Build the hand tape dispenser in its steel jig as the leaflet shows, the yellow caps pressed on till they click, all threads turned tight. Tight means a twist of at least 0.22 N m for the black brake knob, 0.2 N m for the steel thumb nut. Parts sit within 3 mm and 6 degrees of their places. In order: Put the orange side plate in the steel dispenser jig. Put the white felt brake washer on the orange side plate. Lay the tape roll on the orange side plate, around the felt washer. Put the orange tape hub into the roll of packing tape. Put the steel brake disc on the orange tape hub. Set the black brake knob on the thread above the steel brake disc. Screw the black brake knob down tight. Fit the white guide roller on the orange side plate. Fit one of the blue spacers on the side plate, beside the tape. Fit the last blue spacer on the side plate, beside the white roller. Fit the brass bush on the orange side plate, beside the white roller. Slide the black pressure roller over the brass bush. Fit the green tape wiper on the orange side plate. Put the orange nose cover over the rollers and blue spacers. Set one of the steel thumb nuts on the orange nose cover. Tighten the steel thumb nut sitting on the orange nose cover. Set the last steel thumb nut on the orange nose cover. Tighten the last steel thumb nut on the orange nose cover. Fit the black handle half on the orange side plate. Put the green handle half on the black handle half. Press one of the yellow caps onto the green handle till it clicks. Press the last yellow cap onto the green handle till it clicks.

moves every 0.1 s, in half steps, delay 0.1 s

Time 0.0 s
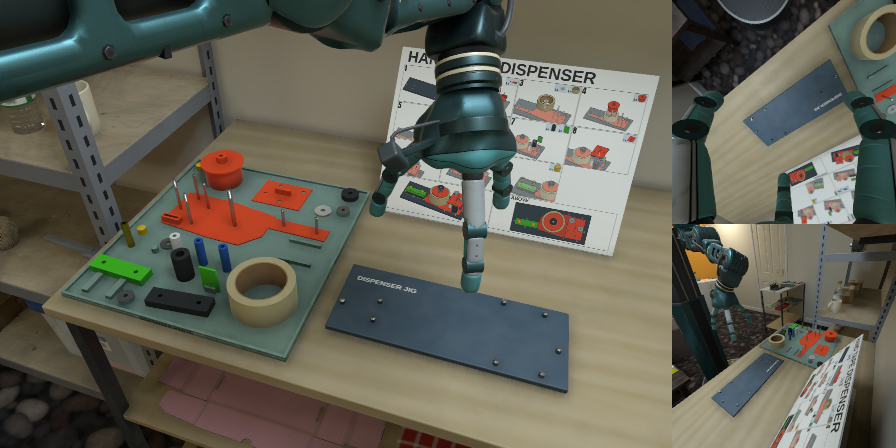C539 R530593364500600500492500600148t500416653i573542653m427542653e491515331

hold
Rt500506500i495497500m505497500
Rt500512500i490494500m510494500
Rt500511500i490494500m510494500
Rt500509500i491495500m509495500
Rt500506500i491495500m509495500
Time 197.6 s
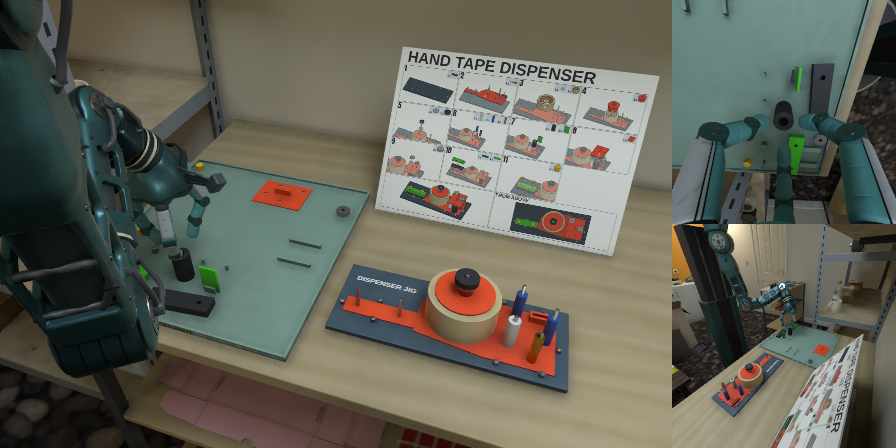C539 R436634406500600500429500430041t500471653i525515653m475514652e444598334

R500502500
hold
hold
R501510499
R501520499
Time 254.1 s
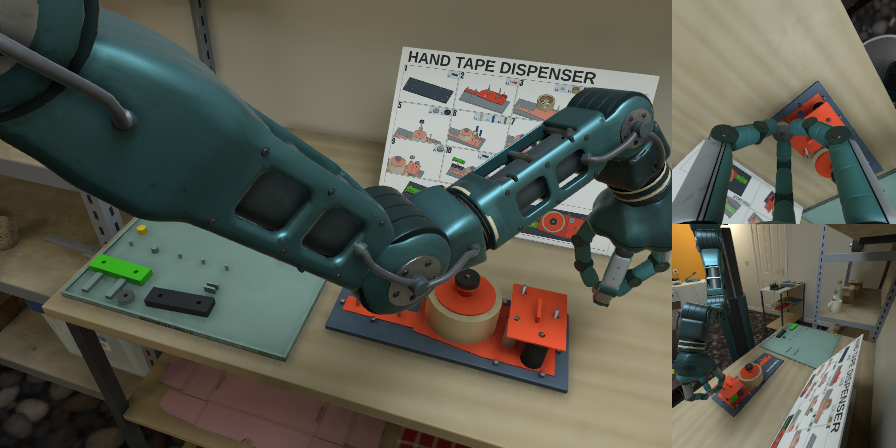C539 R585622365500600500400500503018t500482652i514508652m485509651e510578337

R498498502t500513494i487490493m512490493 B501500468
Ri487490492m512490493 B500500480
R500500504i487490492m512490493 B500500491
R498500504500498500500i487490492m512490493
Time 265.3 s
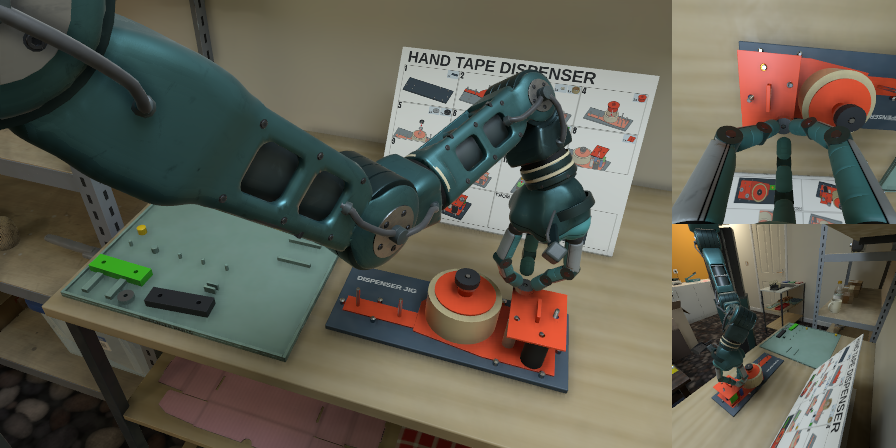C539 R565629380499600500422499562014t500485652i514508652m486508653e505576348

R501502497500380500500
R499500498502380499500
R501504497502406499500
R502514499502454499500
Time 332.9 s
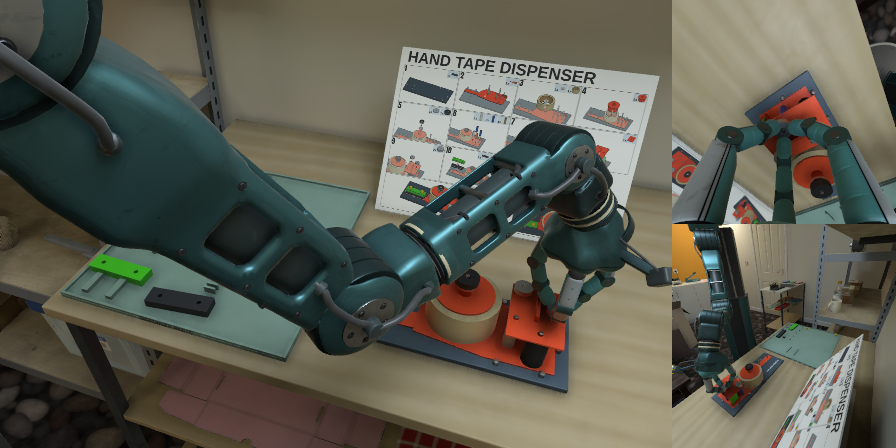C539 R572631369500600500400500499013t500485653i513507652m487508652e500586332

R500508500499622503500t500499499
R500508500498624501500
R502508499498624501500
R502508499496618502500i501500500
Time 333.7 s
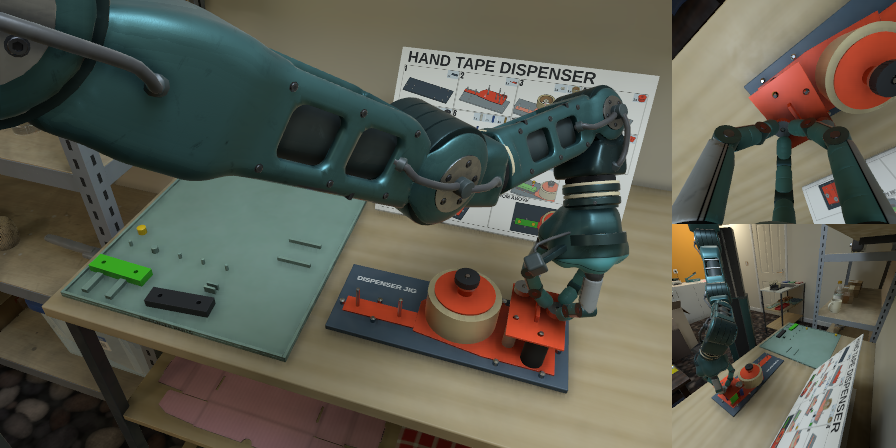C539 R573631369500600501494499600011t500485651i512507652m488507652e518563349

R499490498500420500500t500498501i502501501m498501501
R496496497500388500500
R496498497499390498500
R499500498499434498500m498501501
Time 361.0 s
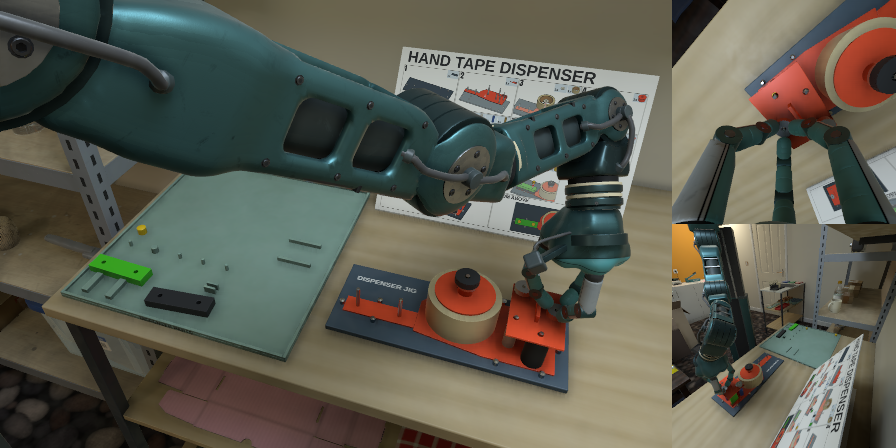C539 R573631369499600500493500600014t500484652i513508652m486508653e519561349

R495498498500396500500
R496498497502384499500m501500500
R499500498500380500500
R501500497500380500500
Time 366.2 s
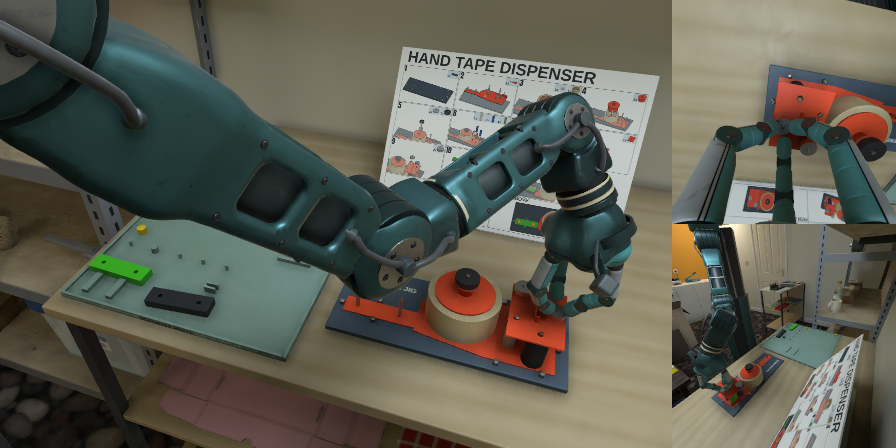C539 R572630369499600500417499555014t500485652i514508653m487508653e507578341

R500502496502378499500
R501504497502394499500
R499516498502440499500
R500522500502494499500
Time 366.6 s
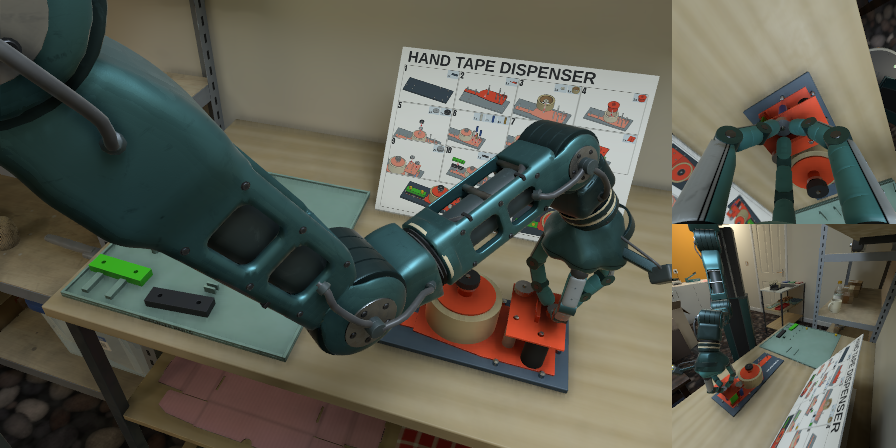C539 R573632369500600500403499477014t500485652i514508653m487508653e500586331

R498518501500556500500
R498516501499602503500
R500516500499620503500i499500500
R499516498497624504500t500499501m499501501
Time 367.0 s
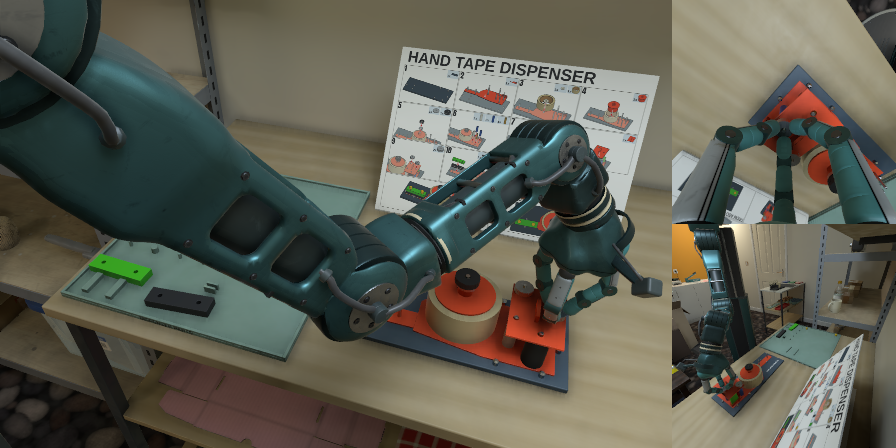C539 R573632369500600501406499535014t500486652i515509653m487507652e503583337

R497514499496624502500
R496514497496620502500t500498501i497498499
R497512499496606502500t500498501
R498512501496594502500
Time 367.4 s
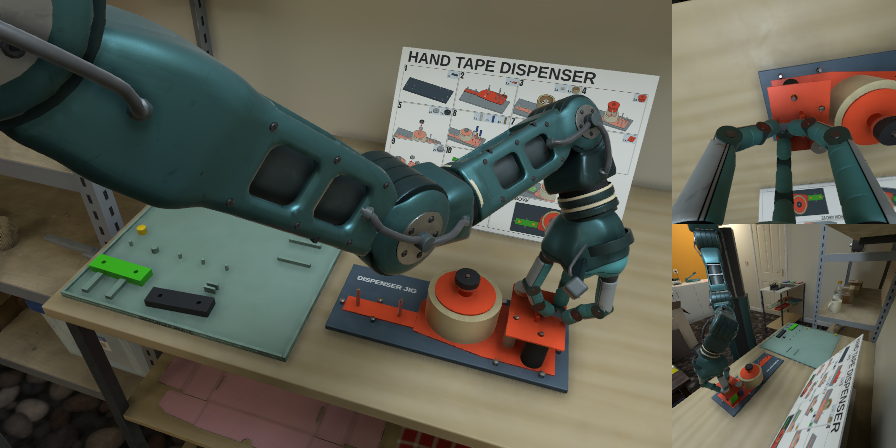C539 R573633369500600501455499589015t500484653i512507651m484509654e511573344

R501508502498576501500m503498499
R503496501498544501500i501501502
R502488499498498501500t500502499i502501502m504498498
R501488497498444501500i502501502m504498498
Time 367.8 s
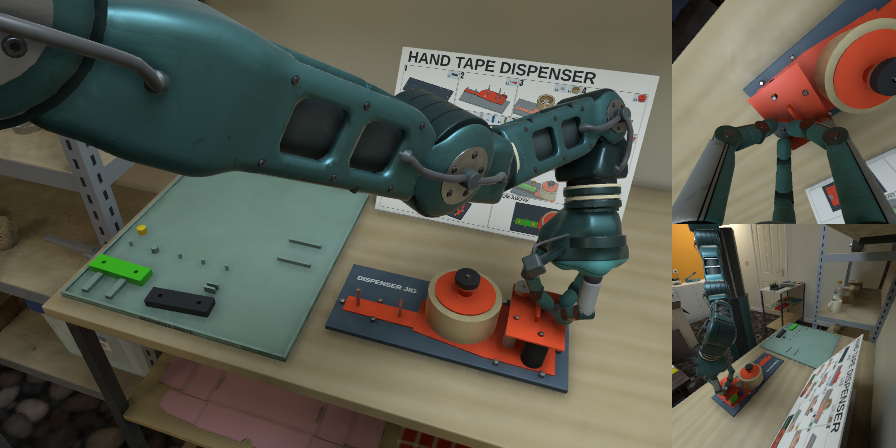C539 R573632369499600501494499600015t500483653i512507652m485508653e519561349

R496494497500404500500m501499499
R496498497499384498500i501500500
R496500497499380498500
R499500498500380500500
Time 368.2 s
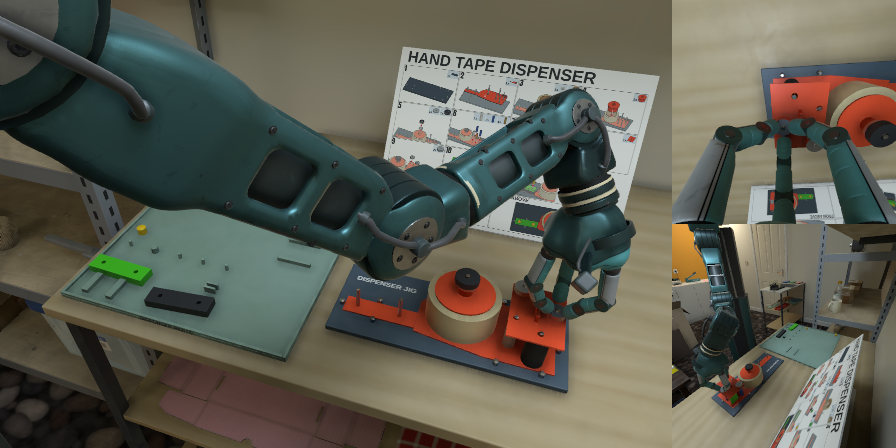C539 R572631369499600500431499572013t500484652i513508653m488507652e510575344

R501500497502380499500m499500501
R501500497502380499500
R499504498502394499500
R502516499502438499500
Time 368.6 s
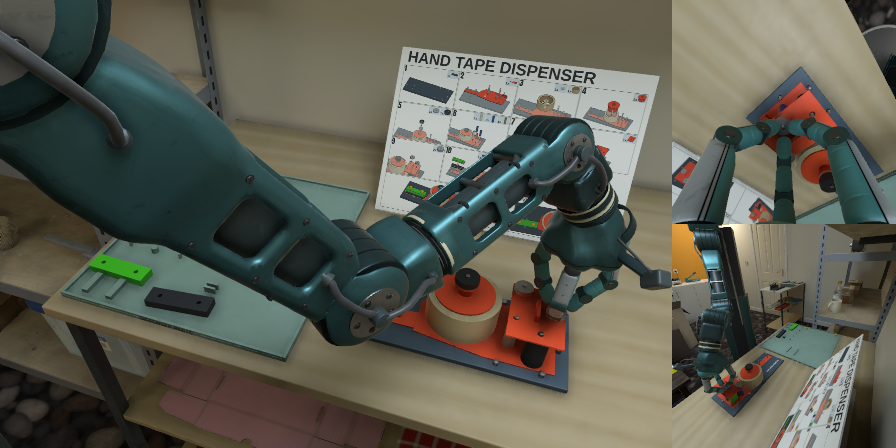C539 R573631369499600500400499493014t500484652i513508653m487508653e501585334

R502524499500494500500
R498520501500554500500
R497516499499596503500
R502516499499614503500
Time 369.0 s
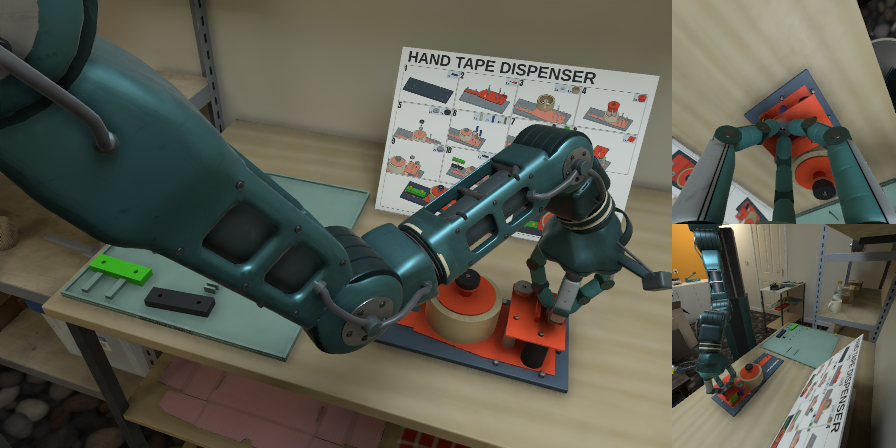C539 R572632369500600501400500502013t500484653i513508652m489507651e500586333

R504512498496604502500m498501501
R498498496496564502500t500500501m498501501
R496488497
R499488498t500500501i498499500
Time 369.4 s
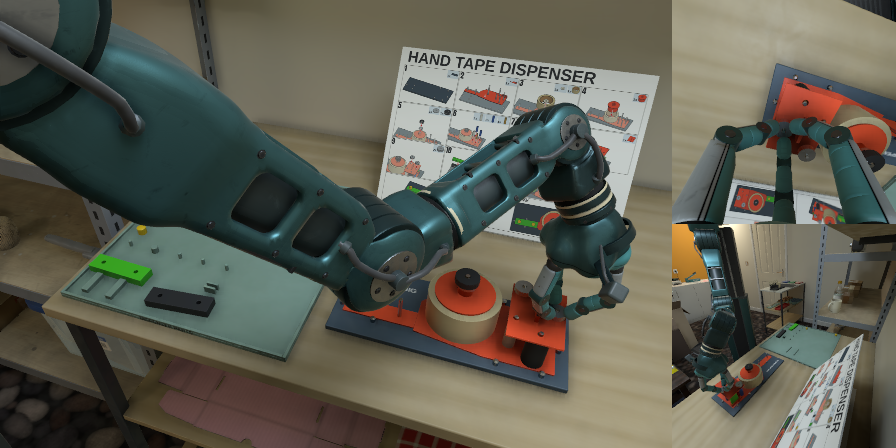C539 R573632369499600501417499556015t500485653i514508653m486508653e505580340

Rm501499500
R500498500m501499499
Rt500500499
hold
Ri501500500
hold
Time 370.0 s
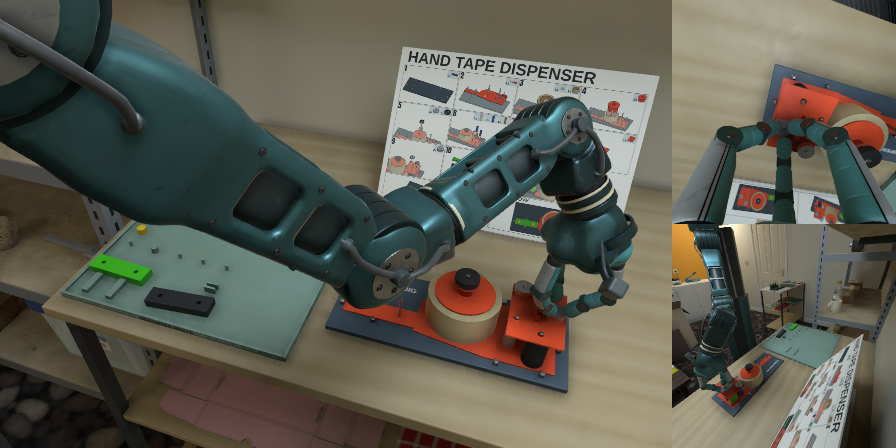C539 R573631369499600500417499556013t500485652i513507653m487508652e505580340

R501500502
hold
hold
R502500499500472500500t500498500i501501499m499501500
R499500498500442500500t500497500i503501499m497502500
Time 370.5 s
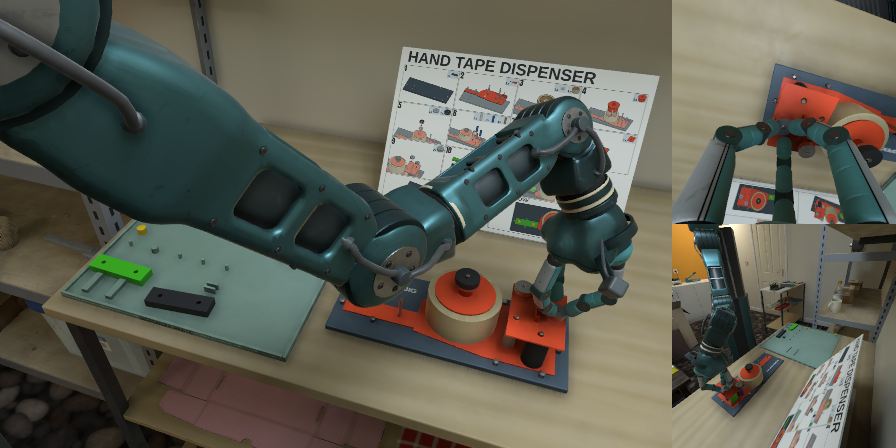C539 R573631369499600500418499557014t500485652i513508653m487508652e506579340

R499500498500428500500i502501500
R499500498502432499500m498501500
R500506500502456499500
R500512500
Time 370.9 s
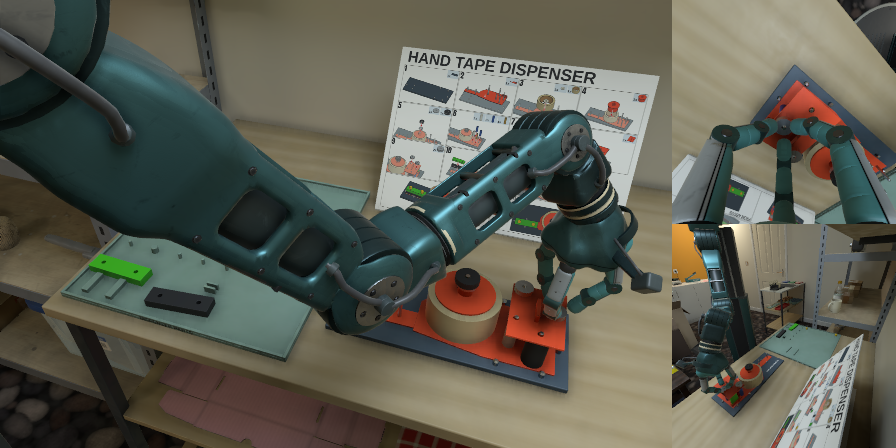C539 R573631369499600500401499514019t500482652i515509652m484509652e502584335

R500514500
R500512500500500500500
hold
hold
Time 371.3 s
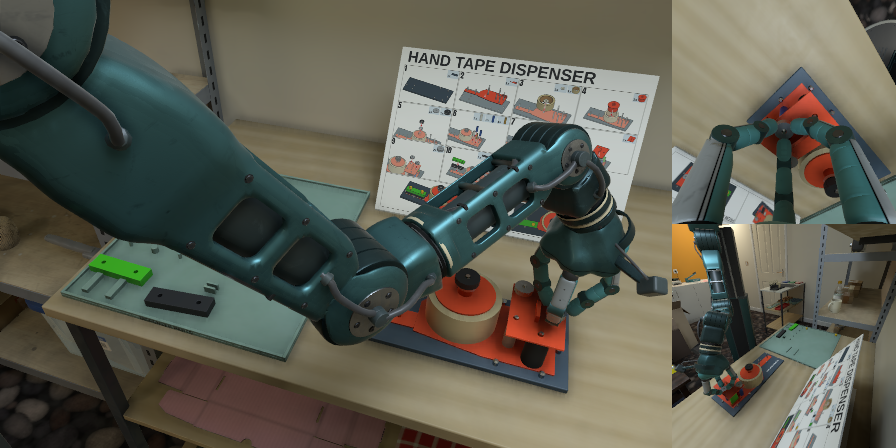C539 R573633369500600500400499506019t500482652i516509653m485509652e501585334

Rt500502500m498501501
Rt500504500
Rt500499500i499499499m499500500
Rt500504498i492496496m506496497
Rt500505497i492495496m507496497
R500504500500504500500t500505498i493496497
R500504500500506500500
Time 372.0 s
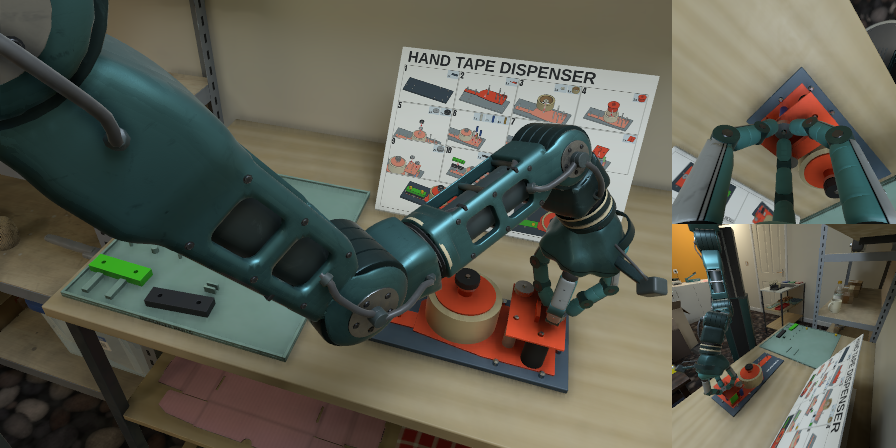C539 R573633369500600500400500506016t500483652i514508651m486508651e501585334

R500504500500508500500i494497498
R500504500498510501500
R500504500498514501500
R500504500500514500500
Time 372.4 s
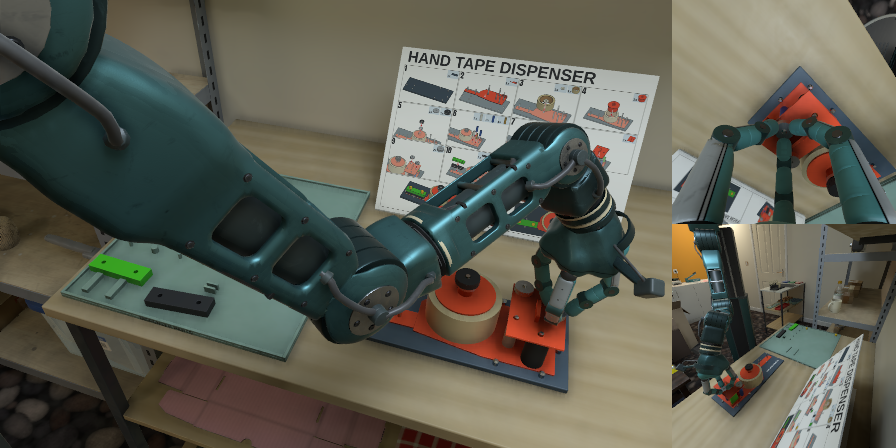C539 R573633369500600500401500512015t500484652i514508652m486508651e501585335

R499504498500516500500
R499504498500516500500
R500506500498518501500i494497497
R500506500498518501500
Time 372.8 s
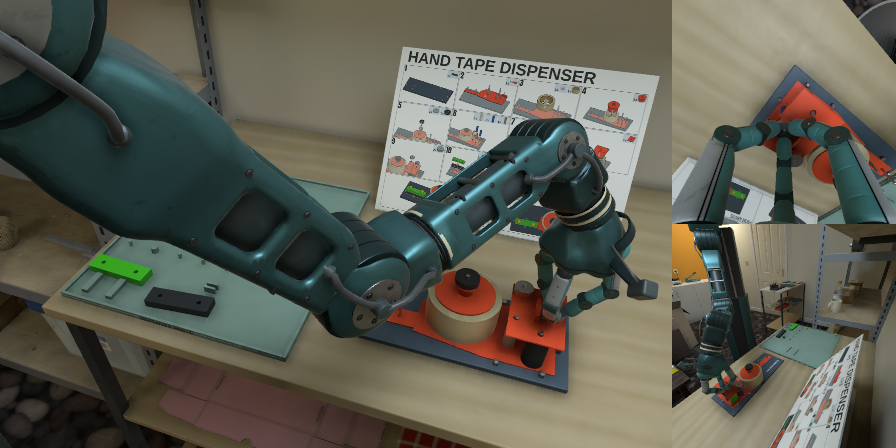C539 R573632369500600501402500522013t500486651i513507652m487508651e502584336

R500506500498518501500t500503499i494496497m505497498
R500506500500520500500t500503499i493496497m507496497
R500506500500520500500t500504498i492495496
R501508502500520500500t500504498i491495495m509495495
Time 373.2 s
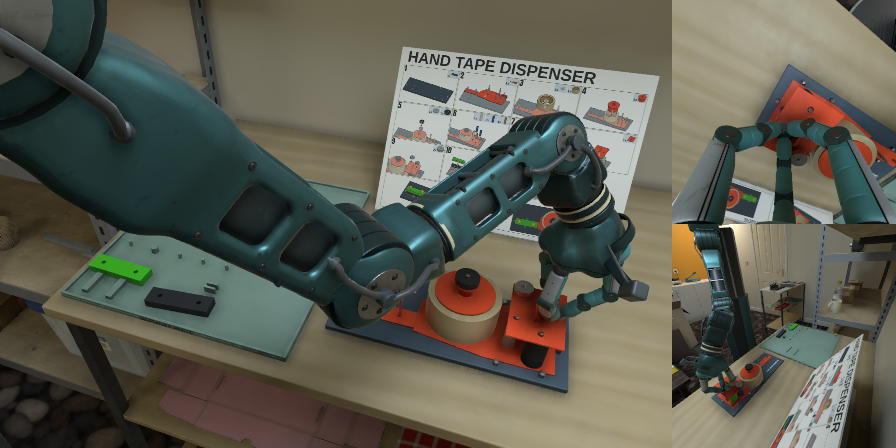C539 R573632369500600500406500534010t500488650i512507651m487507651e503583337

R501508502498522501500i490494495m510494495
R501508502499524503500t500505497i489494494m511494494
R503508501501524502500t500506497i488493493m512493494
R503508501500524500500t500507497m513493493
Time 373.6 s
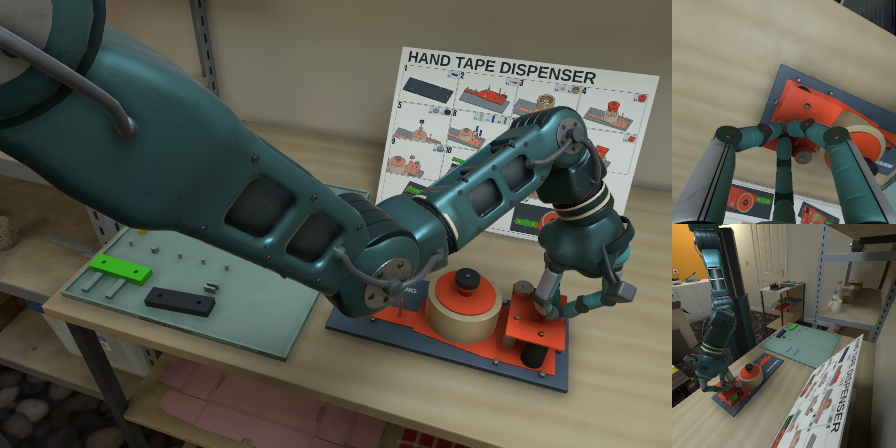C539 R573632369500600500412500548010t500488650i511507651m487507651e504581339

R501508502500524500500t500508496i486492492m514492492
R503508501500524500500t500509496i485491491m515491492
R503508501500526500500t500509495i484491490m516491491
R503508501498526501500t500510495m517490490
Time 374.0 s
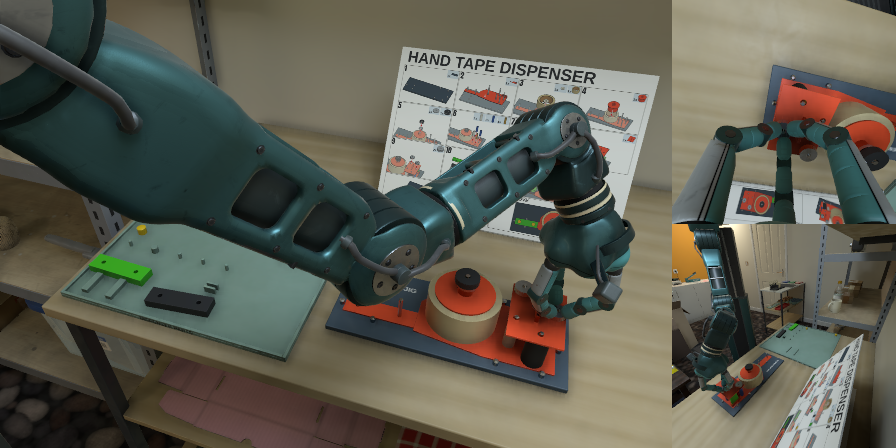C539 R572632369500600501422499563010t500488650i511507651m487507651e507578341

R503508501498526501500t500511494i482490488m518490489
R503508501500528500500t500512494i481489488m519489488
R502508499500528500500t500513493i480489487m520489487
R502508499498526501500i479488486m521488486
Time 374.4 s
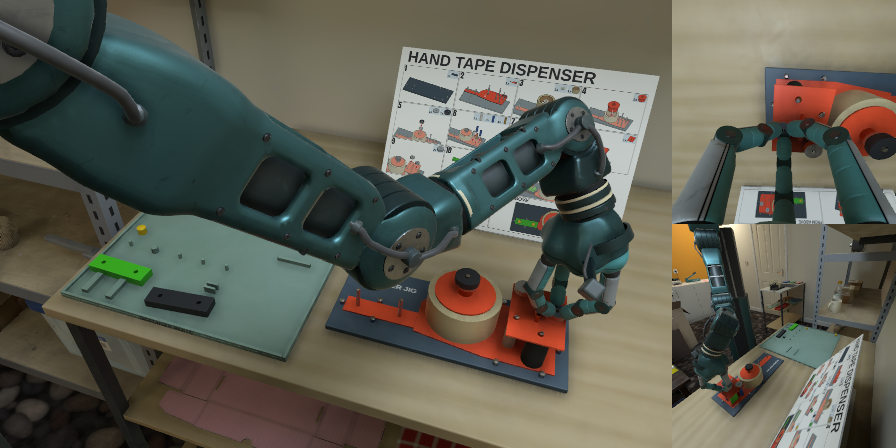C539 R572632369500600500433499574010t500488650i511507651m487507651e508576343

R503508501498518501500t500514492i479488485
Rt500515491i478487484m522487484
R502508499t500516491i477487483m523487484
Rt500516490i476486482m524486483
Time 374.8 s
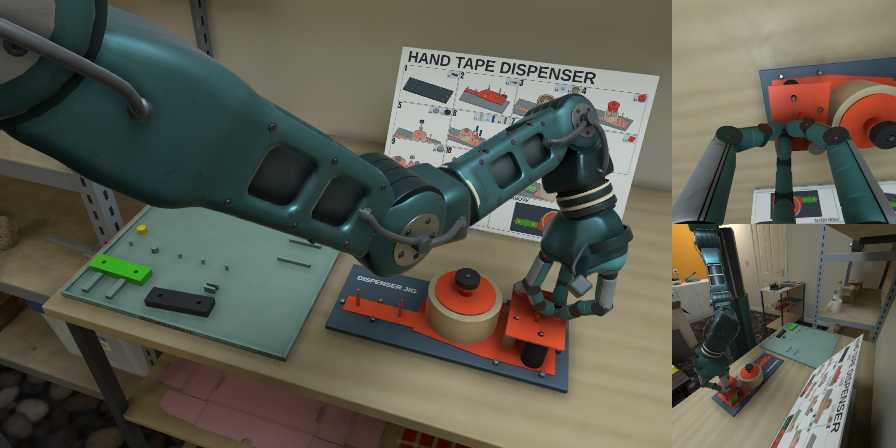C539 R572632369499600500442499582010t500488650i511507651m487507651e510574344

R503502501500500500500t500517490i475486481m525486482
Rt500518489i474485480m526485481
Rt500519488i473485479m527485480
Ri473484478m527484479
R500500500500500500500t500520487i472484477m528484478
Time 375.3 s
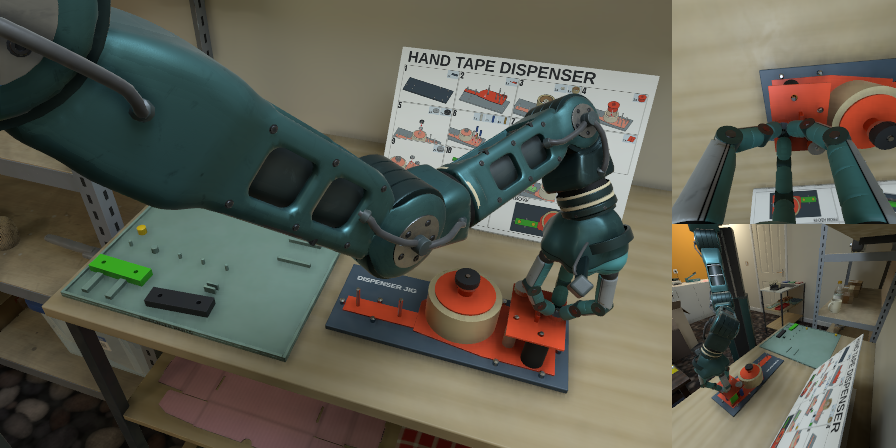C539 R572632369499600500441499581010t500488650i511507651m487507651e510574344

Rt500521487i471483476m529483477
Rt500522486i470483475m530483476
Ri469482474m531482475
Rt500523485i469482473m531482474
Rt500520487i472484477m528484478
Rt500509495i485491490m516491490
Rt500497501i500500499m501499499
Rt500494502i505503501m497502501
Rt500493503i506503502m496502502
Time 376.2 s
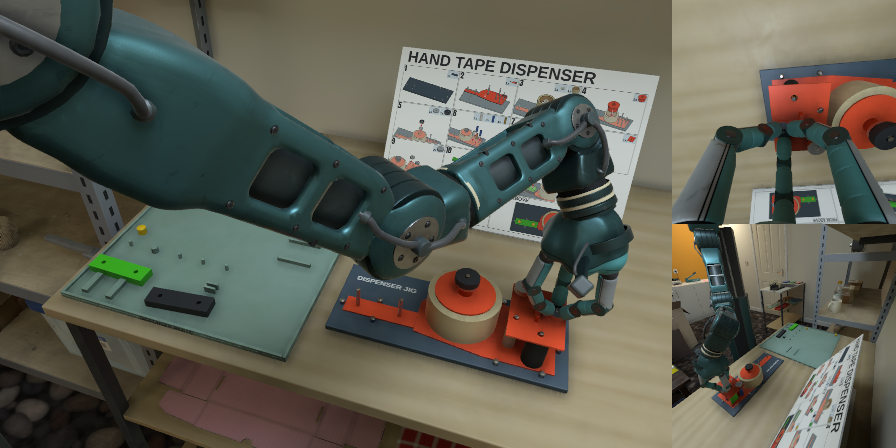C539 R572632369499600500441499581010t500488650i511507651m487507651e510575344

Rt500493503
R500502500i505503502
R500494500500504500500t500494500i511506502m494503500
R499482498t500489500i517510502m490506500
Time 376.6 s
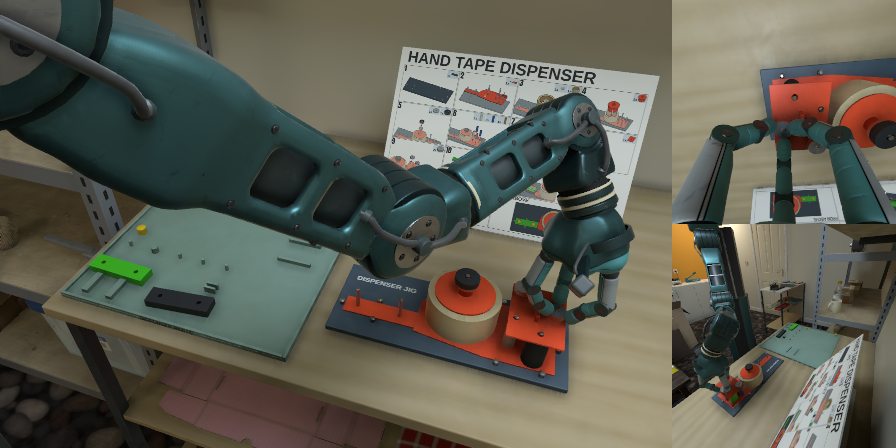C539 R573632369499600500441499581019t500480653i514508651m484509653e510574344

R486466503499498498500t500485500i523513501m486508500
R464452509499490498500t500486499m487508500
R433456523500480500500t500491499i507504499
R404474532500468500500i499500500
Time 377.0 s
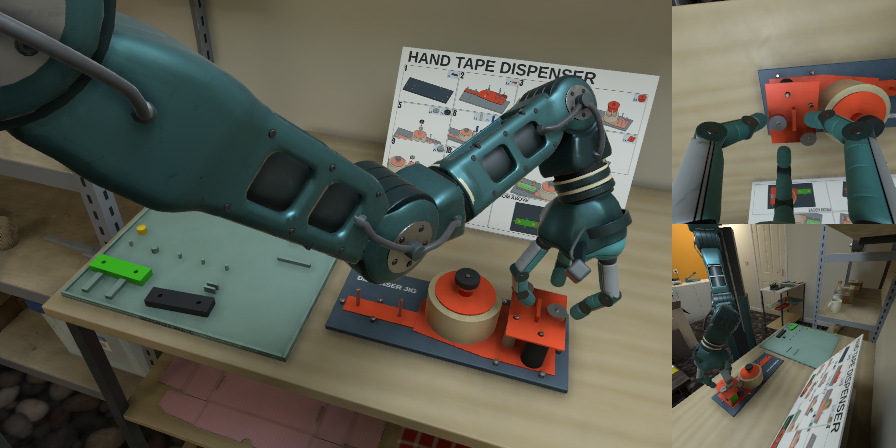C539 R569625370500600500440500580054t500466653i534520653m472516653e507577344

R384490537500460500500i497498500
R375498538498454501500
R373500532499452503500
R372500528501450502500
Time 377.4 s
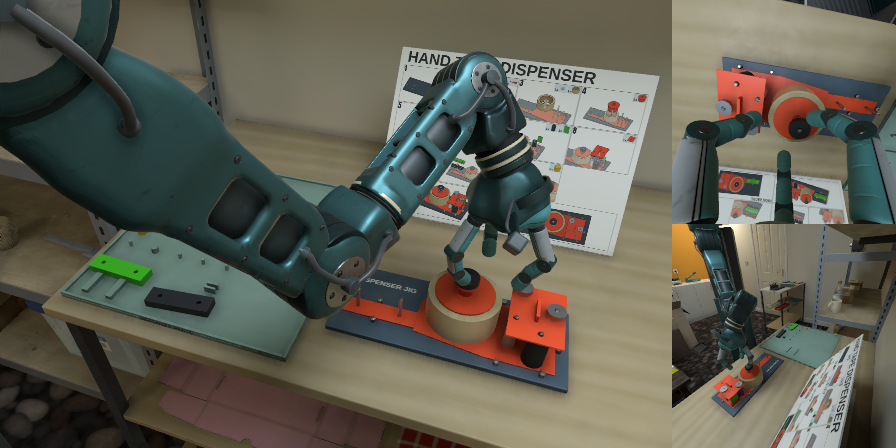C539 R547622377501600500421501561060t500462652i534519653m467519653e491587342

R371500521501446502500
R370502518499444503500
R371502513499442503500
R370500509501438502500
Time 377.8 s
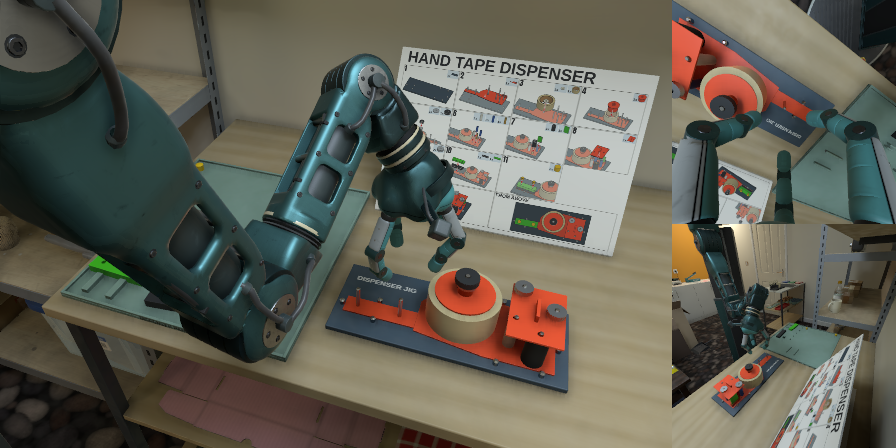C539 R519622382500600500403500526060t500462652i533519653m467519653e475594335

R370500506501432502500
R371500504501428502500
R373502503499426503500
R376502504499426503500
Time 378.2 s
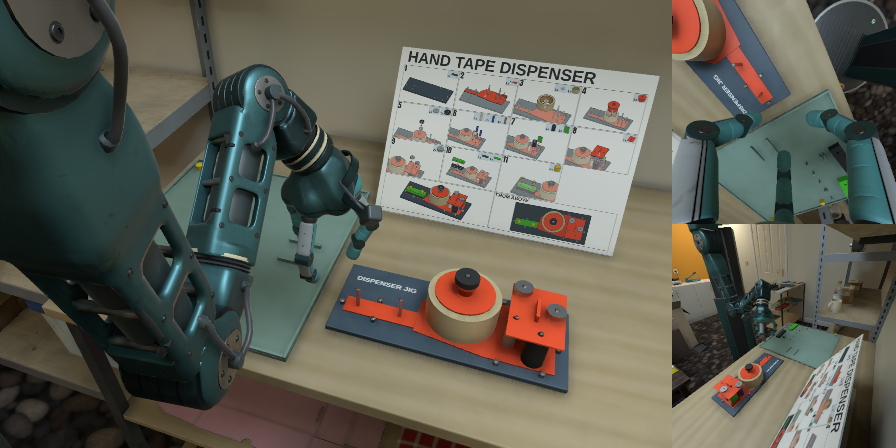C539 R491622383501600500403501478060t500462652i533519653m467519653e464598324

R378500504501424502500
R382500507502424504500
R383502509500424504500
R383502509499424503500
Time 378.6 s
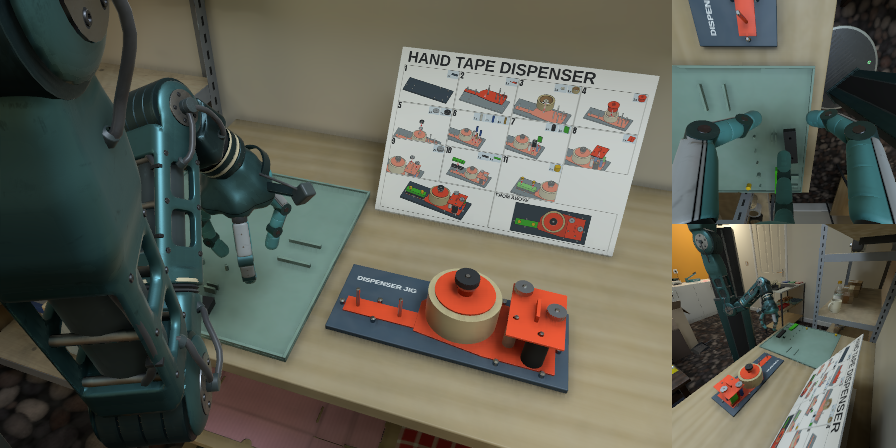C539 R466621384501600500429501430060t500462652i533519653m467519653e460599316

R396524511501434502500
R417558514501450502500
R445578511499468503500
R471576508500484504500
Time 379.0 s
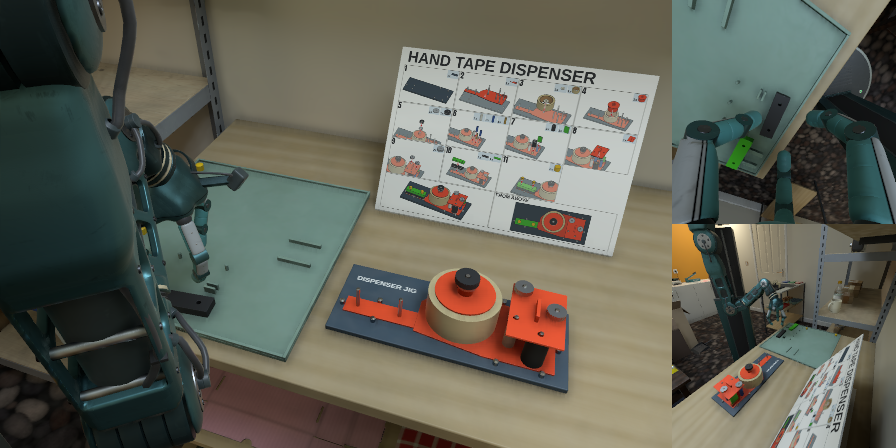C539 R444627386501600500469500405060t500462652i533519653m467519653e458599314

R488564506502494504500
R497548504
R498530501
R500516500
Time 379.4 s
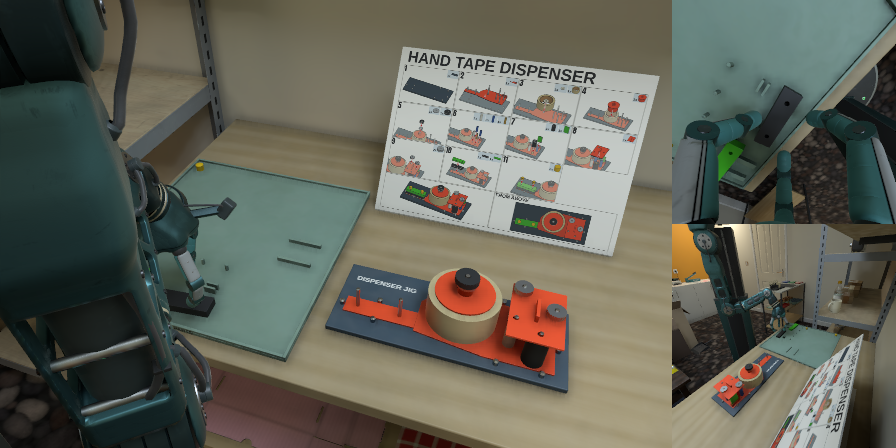C539 R440640387500600500476500403060t500462652i533519653m467519653e460600311

hold
R501502502
R500502500
hold
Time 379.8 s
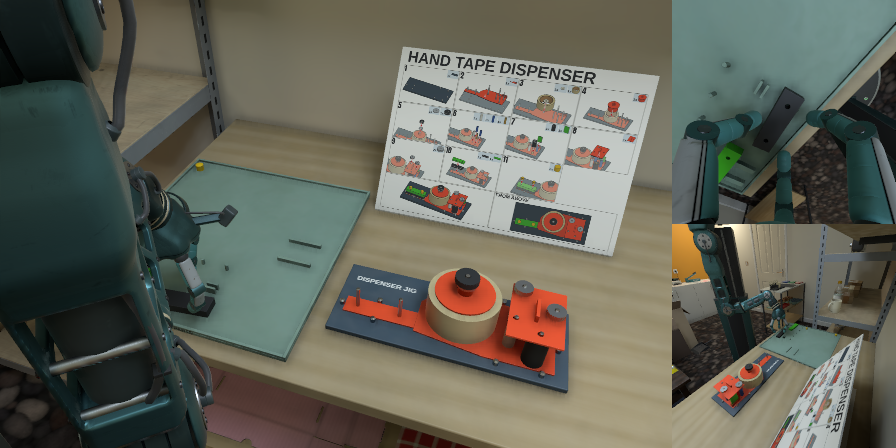C539 R440643387500600500476500403060t500462652i533519653m467519653e460600310

hold
Ri499499500m501500500
R500508500t500502500i497498499m503498499
R501518497t500508498i489494497m511494497
R501526497t500502500i497498499m503498499
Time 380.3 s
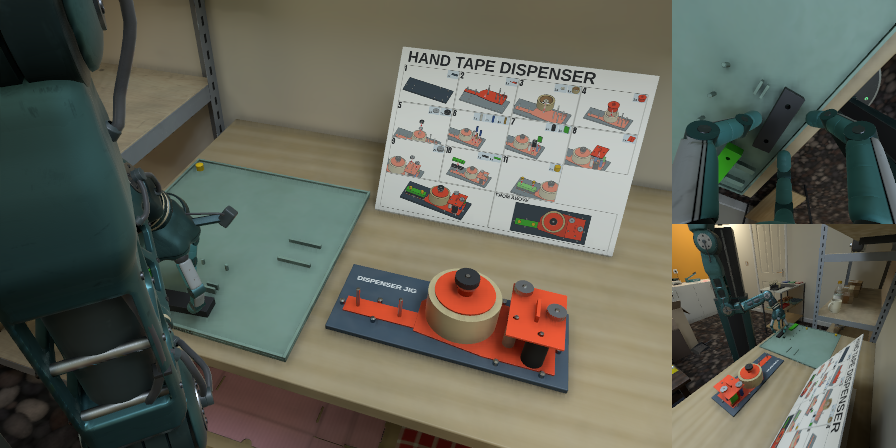C539 R440644387500600500476500403057t500462652i532518652m468518652e460600310

R500526500t500507498i491495497m509495497
R500520500t500497502i505503502m495503502
R500514500t500497501
hold
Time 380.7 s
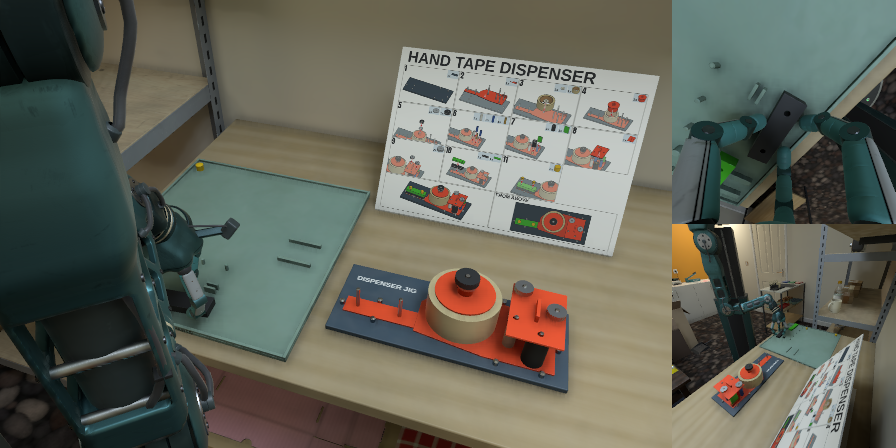C539 R440648387500600500476500403043t500468651i525514650m475514650e460600309

hold
hold
hold
Rt500505500i495497500m505497500
hold
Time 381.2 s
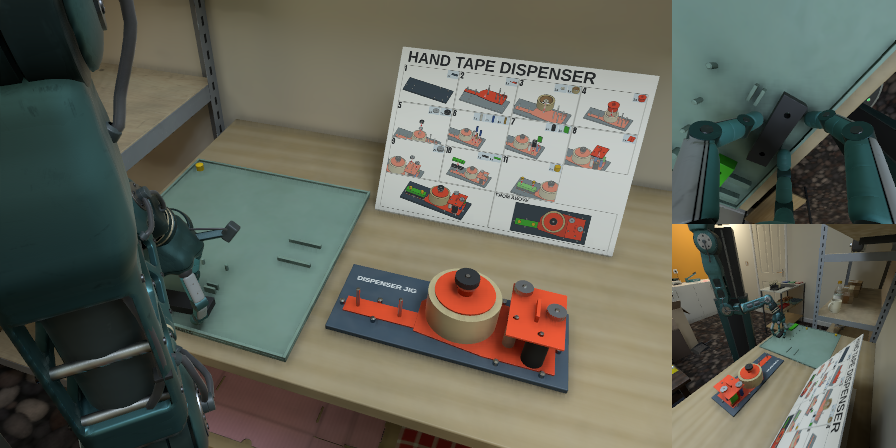C539 R440649387500600500476500403056t500463652i531518653m469518653e460600309

Rt500505500i495497500
Rt500505500i495497500m505497500
Rt500505500i495497500m505497500
Rt500505500i495497500m505497500
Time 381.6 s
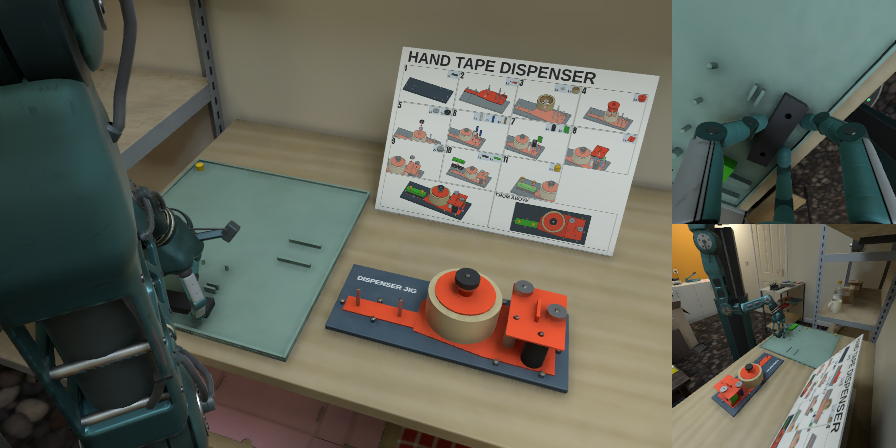C539 R440649387500600500476500403042t500470653i525515653m475515653e460600309

Rt500499500i494497500m500500499
Ri494496499m500500499
Rt500502499i497498499m502499499
Rt500511497i492495496m510494497
